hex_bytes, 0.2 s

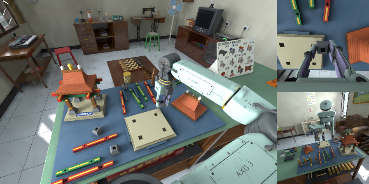R 130 470 441, 1 100 1, 93 -1 37, 37. Base. Camera 566, 0 66 75, 100 0 0

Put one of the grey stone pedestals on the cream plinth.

73F6BA84480180282AFFD800800800
